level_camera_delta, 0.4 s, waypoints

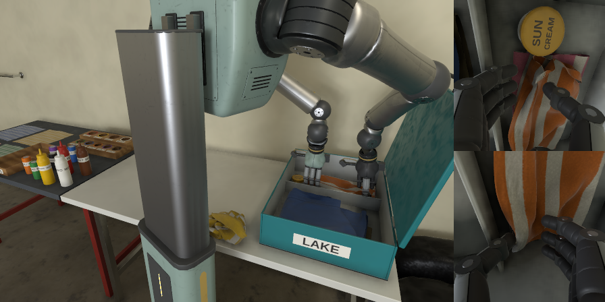R 537 583 931, 20 97 14, 39 -21 90, 33, tips 0 -27 145, 23 24 146, 0 23 147, -23 23 147. L 357 581 1015, 10 98 19, 42 -21 88, 33, tips 0 27 145, 23 -24 146, 0 -23 146, -23 -23 147. Base. Camera 648, 0 41 91, 100 1 0

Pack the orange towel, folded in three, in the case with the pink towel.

R498454494500500500508t500497500i500504500m500505500r500505499 L498455494500500500508t500503500i500495501m500495501r500495500 B500500500
